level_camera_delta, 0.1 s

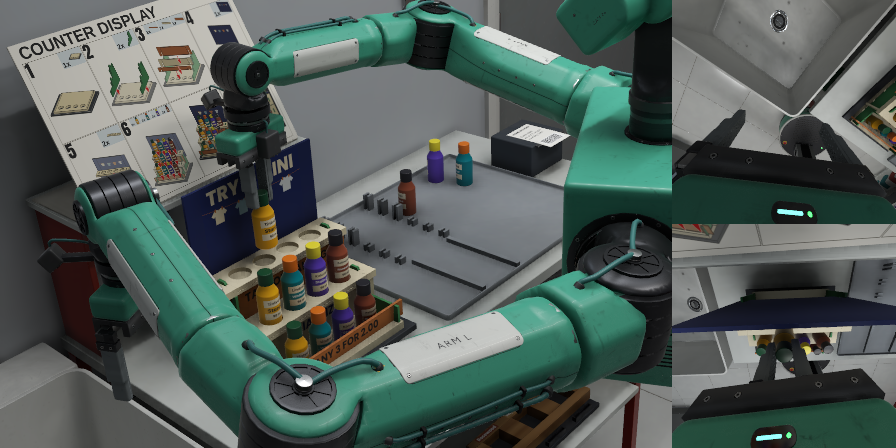R -175 667 1385, 1 100 -1, 59 0 81, 22. L -284 680 978, 0 100 0, 32 0 95, 110. Base. Camera 939, -4 46 89, 100 8 0

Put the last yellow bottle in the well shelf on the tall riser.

R465504472500512501479 L500500500 B500500500
